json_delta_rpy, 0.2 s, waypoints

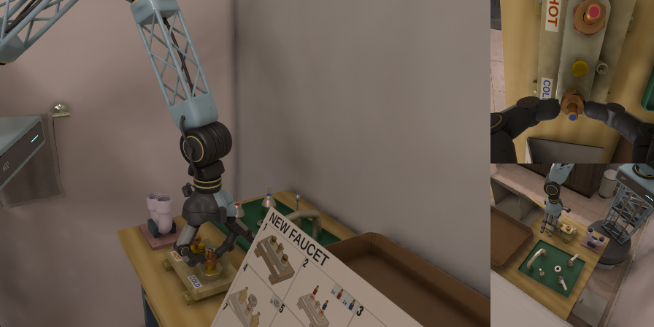R 619 -162 879, -1 0 -100, 89 46 0, 28, tips 0 -27 157, 30 125 157, 0 25 160, -30 121 160. Camera 597 -1047 1453, 11 93 -36, 99 -12 -1

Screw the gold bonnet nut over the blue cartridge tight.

{"arm": {"position": {"x": 0.0, "y": 0.1, "z": 0.0}, "grip": 0.16, "thumb": {"thumb_x": 0.0, "thumb_y": 1.3, "thumb_z": 0.0}, "index": {"index_x": 0.0, "index_y": -0.1, "index_z": 0.6}, "middle": {"middle_x": 0.0, "middle_y": -1.8, "middle_z": -0.7}, "ring": {"ring_x": 0.0, "ring_y": 2.9, "ring_z": -3.2}}}
